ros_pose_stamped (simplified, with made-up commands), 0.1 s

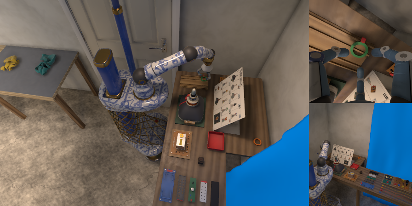R 493 356 58, -1 0 -100, 100 -2 -1, 56, tips 0 -36 137, 31 18 138, -31 18 138. Base. Camera 390 -774 1366, -17 51 -84, 98 20 -8
pose: {position: {x: 0.4934, y: 0.3564, z: 0.0581}, orientation: {x: -0.713, y: -0.701, z: 0.005, w: 0.002}}
gripper: {position: 0.0561}
thumb: {thumb_x: 0.0000, thumb_y: -0.0364, thumb_z: 0.1370}
index: {index_x: 0.0310, index_y: 0.0180, index_z: 0.1375}
middle: {middle_x: -0.0312, middle_y: 0.0178, middle_z: 0.1375}
base: {forward: 0.0000, left: 0.0000, turn_left: 0.000}

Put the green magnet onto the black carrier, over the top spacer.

pose: {position: {x: 0.4934, y: 0.3566, z: 0.0520}, orientation: {x: -0.714, y: -0.701, z: 0.001, w: 0.001}}
gripper: {position: 0.0560}
index: {index_x: 0.0309, index_y: 0.0180, index_z: 0.1376}
middle: {middle_x: -0.0315, middle_y: 0.0174, middle_z: 0.1371}
base: {forward: 0.0001, left: 0.0000, turn_left: 0.000}
